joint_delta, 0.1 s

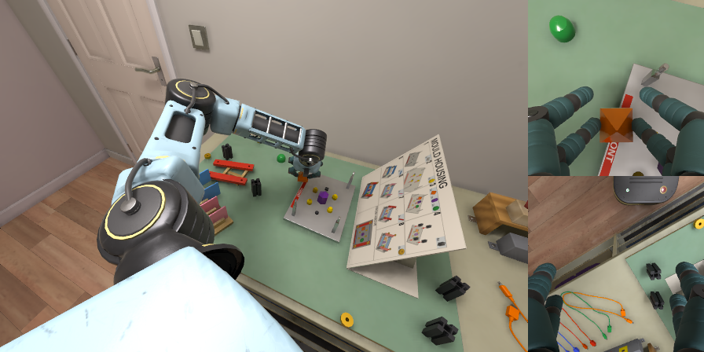R joints -23 130 43 126 127 -80 -35, 358 -201 300, 0 0 -100, 0 100 0, 112, tips 19 -66 131, 19 66 131, -19 66 131, -19 -66 131. L joints 102 69 -124 103 -124 65 2, 520 436 91, 34 36 -87, 72 -70 -1, 43, tips 19 30 131, 19 -29 131, -19 -23 132, -19 24 132. Torso joints 704. Base. Head 56 45. Camera 98 68 606, 40 58 -71, 83 -56 0

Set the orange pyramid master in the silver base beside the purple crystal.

R501500501499501499499500i500500500m500500500 L476419514463513455453501t500499500i500500500m500511497r500489497 B500500500
